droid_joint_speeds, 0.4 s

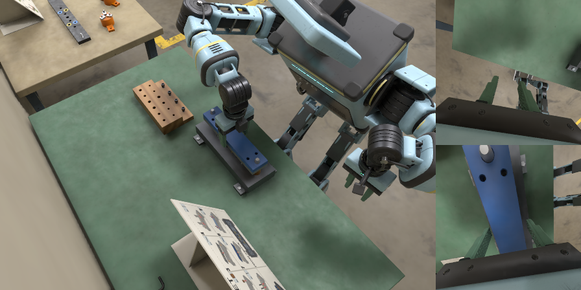R joints 146 20 -103 102 -68 82 -7, 466 -47 111, 0 0 -100, -100 10 0, 75. L joints 145 73 -85 126 112 -108 57, 371 333 172, 0 1 -100, 0 -100 -1, 42. Torso joints 341. Base. Camera 917 437 1028, -35 -44 -82, -76 65 -3

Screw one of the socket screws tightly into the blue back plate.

[0.11, 0.08, 0.07, -0.03, 0.12, 0.13, -0.23, 0.68, -0.01, 0.00, -0.01, 0.00, -0.01, 0.01, 0.00, 0.62, 0.003, 0.000, 0.000, 0.000]
